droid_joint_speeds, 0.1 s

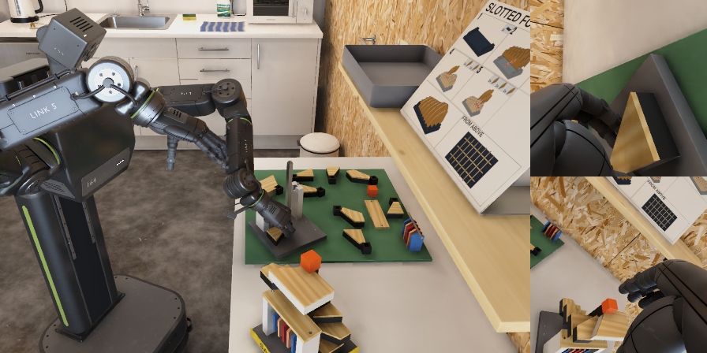R joints 142 47 -111 87 112 -66 15, 552 -201 1180, 13 6 -99, 90 42 14, 81, tips 13 -10 103, 18 89 104, 3 90 105, -11 90 102, -24 88 86. L joints 101 20 -123 91 53 -67 60, 606 129 794, 7 51 -85, -96 25 7, 30, tips 10 -16 105, 19 -59 105, 5 -57 105, -9 -35 50, -18 -34 45. Torso joints 593. Base. Camera 915 -763 1561, -32 79 -53, 92 38 1

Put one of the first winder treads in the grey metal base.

[0.00, 0.00, 0.00, 0.00, 0.00, 0.00, 0.00, 0.00, 0.000, 0.000, 0.000, 0.000, 0.000, 0.000, 0.000, 0.000, 0.000, 0.000, 0.000, 0.000, 0.000, 0.000, 0.000, 0.12, -0.17, 0.17, -0.28, 0.29, -0.07, -0.31, 0.59, 0.009, -0.011, 0.000, 0.000, 0.000, 0.000, 0.000, -0.014, 0.000, 0.003, 0.005, 0.020, -0.004, 0.000, 0.010, 0.000, 0.000, 0.000, 0.00]
